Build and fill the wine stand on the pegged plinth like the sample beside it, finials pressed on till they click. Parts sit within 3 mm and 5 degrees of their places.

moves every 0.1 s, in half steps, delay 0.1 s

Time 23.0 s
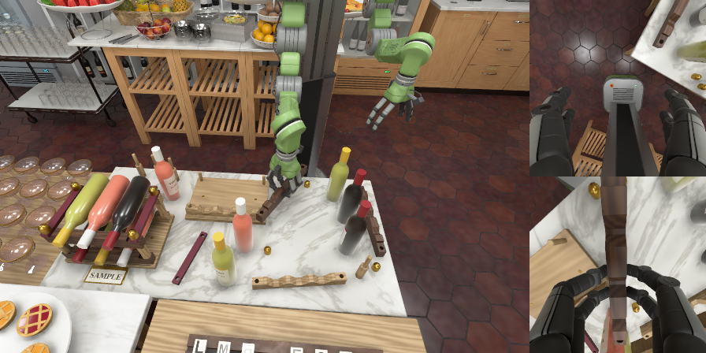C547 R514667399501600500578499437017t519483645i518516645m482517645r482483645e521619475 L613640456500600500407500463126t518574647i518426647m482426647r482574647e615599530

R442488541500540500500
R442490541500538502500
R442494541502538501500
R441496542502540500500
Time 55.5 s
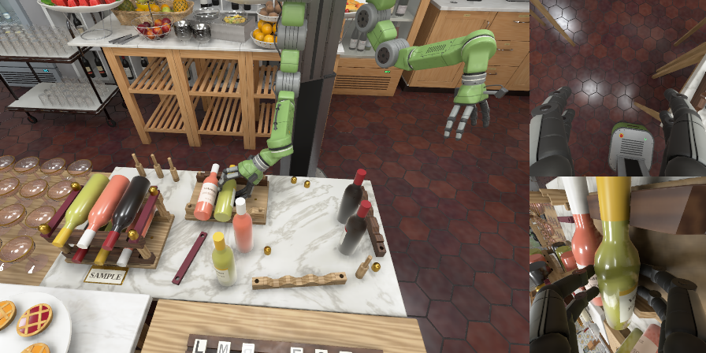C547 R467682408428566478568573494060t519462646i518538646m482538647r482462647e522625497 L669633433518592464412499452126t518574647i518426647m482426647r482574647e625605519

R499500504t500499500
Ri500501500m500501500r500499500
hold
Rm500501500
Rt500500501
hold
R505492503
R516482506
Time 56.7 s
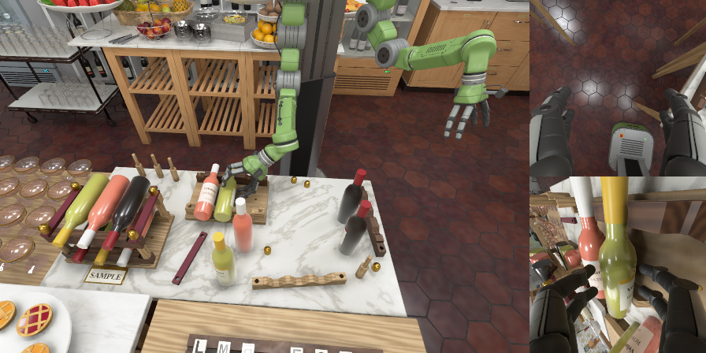C547 R472677410428566478568573495062t519461647i518539646m482539646r482461646e523625500 L669633433518592464412499452126t518574647i518426647m482426647r482574647e625605519

R532402511514484515500
R518390506519482520500
R509388504522480521500
R511386501522478523500
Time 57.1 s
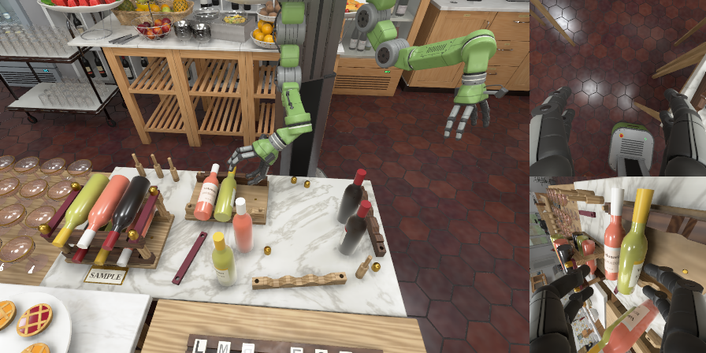C547 R479658412424561476561579508077t519453647i518546646m482546647r482454647e523623504 L669633433518592464412499452126t518574647i518426647m482426647r482574647e625605519

R523396500522476523500
R543406497522476523500
R563426496523476525500
R581448496523478525500
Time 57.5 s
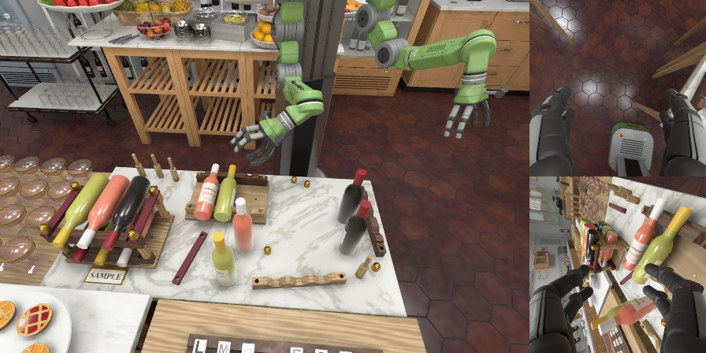C547 R484637411420552472545584530077t519453647i518546646m482547646r482453646e523620504 L669633433518592464412499452126t518574647i518426647m482426647r482574647e625605519

R589470494523478525500
R596486494522476523500
R596496494522476523500
R594500495522476523500
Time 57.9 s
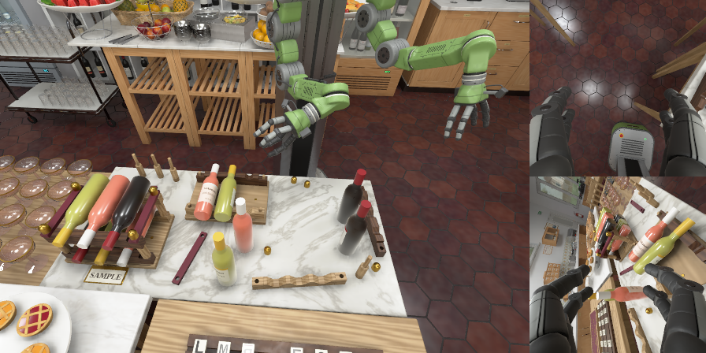C547 R502629410416543466523584549077t519453647i518546646m482547646r482453646e524619501 L669633433518592464412499452126t518574647i518426647m482426647r482574647e625605519

R594502495522476523500
R594502495522476523500
R594500495522476523500
R591500493522476523500
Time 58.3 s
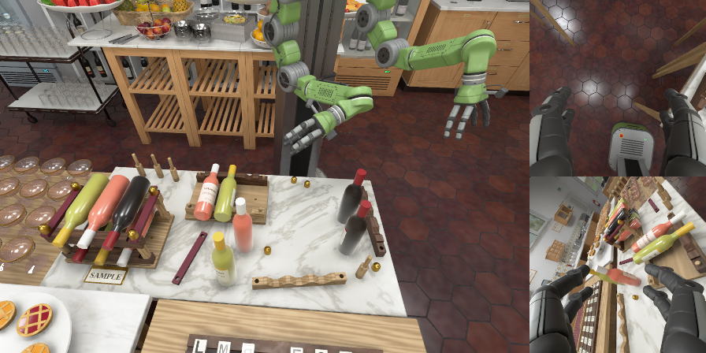C547 R521629409416535458500577564077t519453647i518546646m482547646r482453646e528618496 L669633433518592464412499452126t518574647i518426647m482426647r482574647e625605519

R592502495524476521500
R592502495524476521500
R592500495522476523500
R592500495522476523500
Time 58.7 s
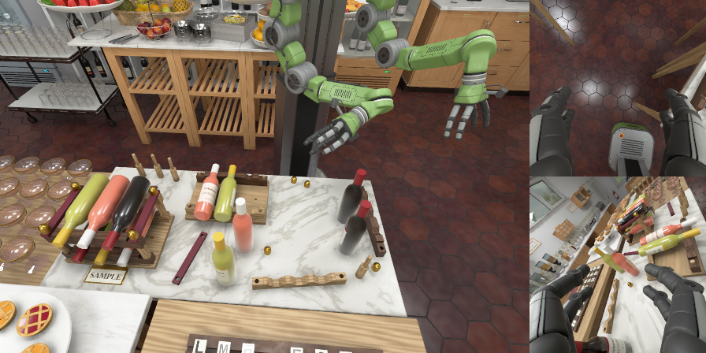C547 R541629407419529449477564573077t519453647i518546646m482547646r482453646e535616492 L669633433518592464412499452126t518574647i518426647m482426647r482574647e625605519

R594500495522476521500
R596502494522476521500
R596512494522474521500
R594526495522474521500
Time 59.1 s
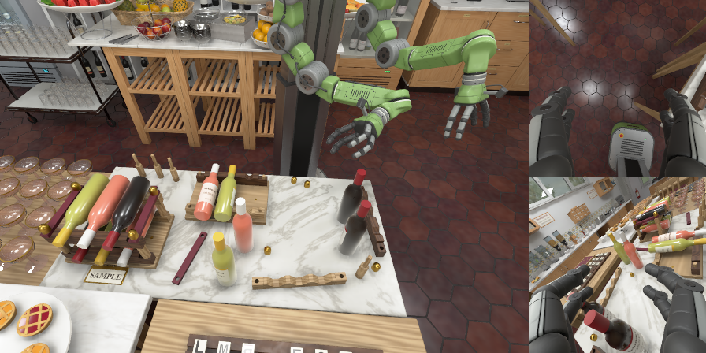C547 R561629406424524440455546576077t519453647i518546646m482547646r482453646e545614487 L669633433518592464412499452126t518574647i518426647m482426647r482574647e625605519

R581548496524476521500
R567572497524476523500
R545594499522476521500
R525606500521474519500
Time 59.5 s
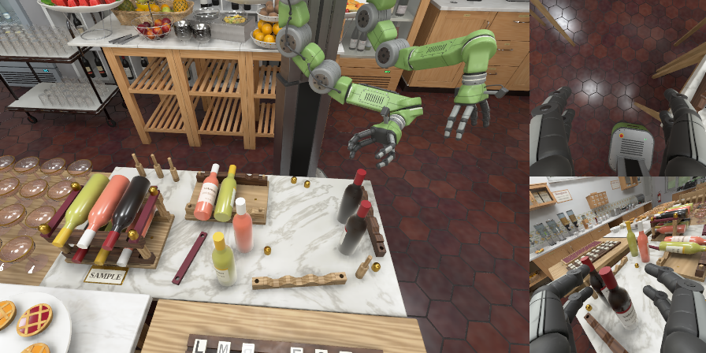C547 R578638404431523432436525573077t519453647i518546646m482547646r482453646e555612484 L669633433518592464412499452126t518574647i518426647m482426647r482574647e625605519

R506606500521478517500
R499592502518482514500
R497572503513486509500
R496552501510490506500
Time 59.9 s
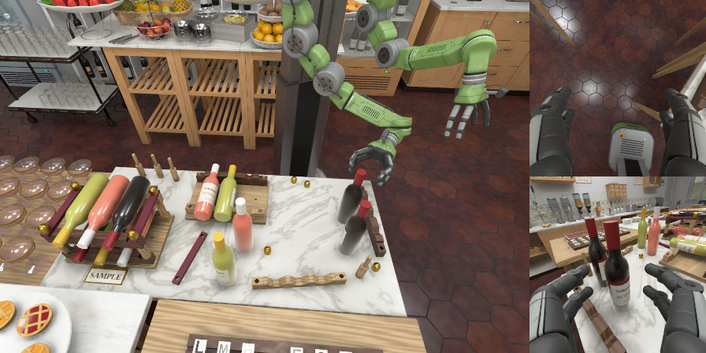C547 R582659404438523425424505565077t519453647i518546646m482547646r482453646e558614484 L669633433518592464412499452126t518574647i518426647m482426647r482574647e625605519

R496532501505494503500
R496514501
hold
hold
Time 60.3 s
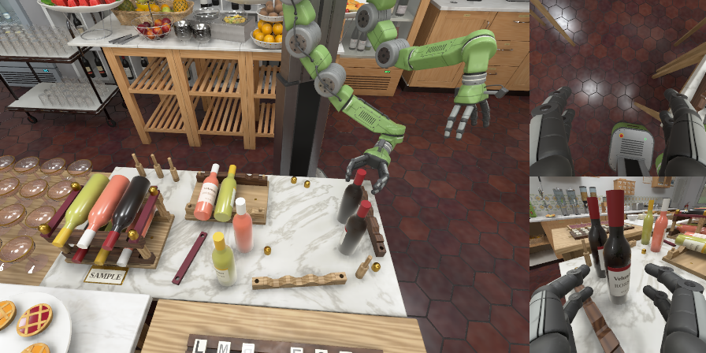C547 R582667404441524423421500561077t519453647i518546646m482547646r482453646e559614484 L669633433518592464412499452126t518574647i518426647m482426647r482574647e625605519

hold
hold
hold
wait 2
R486504487
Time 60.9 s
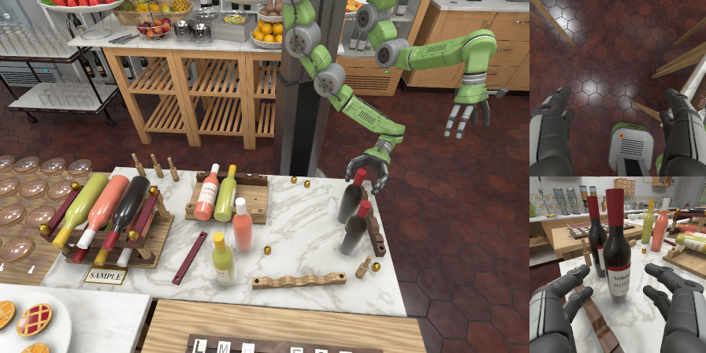C547 R582667404441524423421500561077t519453647i518546646m482547646r482453646e559615484 L669633433518592464412499452126t518574647i518426647m482426647r482574647e625605519

R476508471502500500500
R464514457
R461514452
R462514456
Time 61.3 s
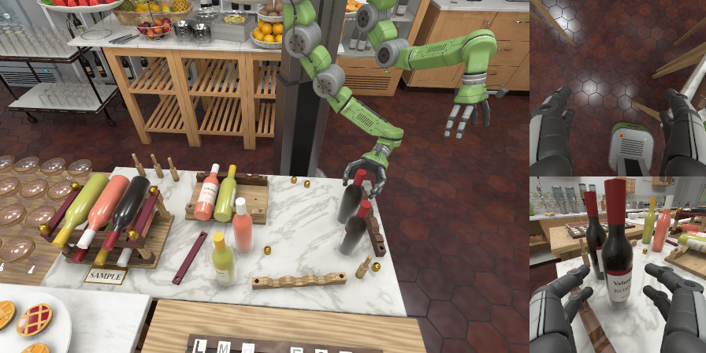C547 R578668399441525423421500561077t519453647i518546646m482547646r482453646e558615482 L669633433518592464412499452126t518574647i518426647m482426647r482574647e625605519

R471510466t500503500i500497500m500497500r500503500
R480506478t500505500i500494500m500495500r500505500
R487502489m500495500r500505500
R493500496t500504500i500495500m500495500r500505500
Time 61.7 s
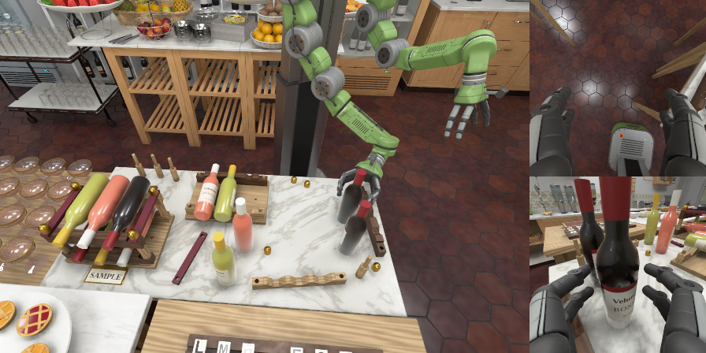C547 R572671391441525423421500561073t519456647i518544646m482545646r482455646e556615478 L669633433518592464412499452126t518574647i518426647m482426647r482574647e625605519

Rt500504500i500493500m500493500r500507500
Rt500517497i500476496m500476496r500524496
Rt500504500i500497500m500497500r500503500
Rt500504501i500501501m500501501r500499501
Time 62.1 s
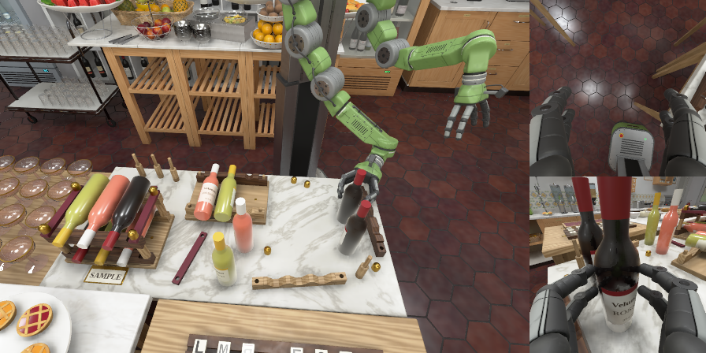C547 R572671390441525423421500561055t519464646i518534646m482535646r482465646e556615478 L669633433518592464412499452126t518574647i518426647m482426647r482574647e625605519

Rt500514498i500480496m500480496r500521496
Rt500529491i500458484m500458484r500542484
Rt500539482i500445470m500444470r500554471
hold
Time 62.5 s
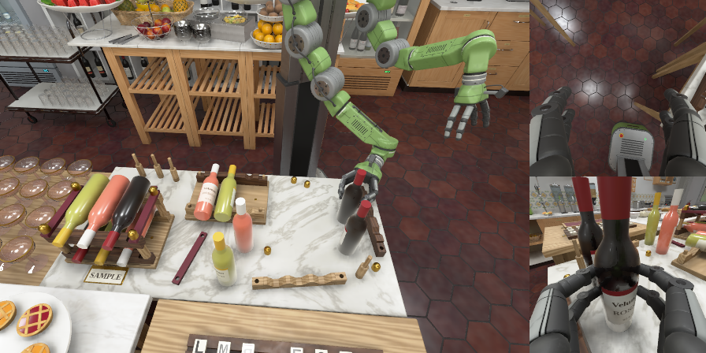C547 R572671390441525423421500561050t519467647i518533646m482533646r482467646e556615478 L669633433518592464412499452126t518574647i518426647m482426647r482574647e625605519

Rm500446471r500552472
Rt500537484r500552473
hold
R499496502
R499488502
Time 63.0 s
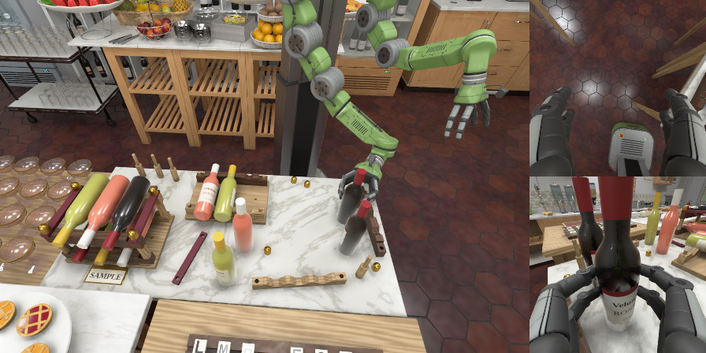C547 R572671390441525423421500561049t519468646i518533646m482533646r482468646e556615478 L669633433518592464412499452126t518574647i518426647m482426647r482574647e625605519

R497474503
R486458503493506496500
R471450507487512489500
R451460510482518484500
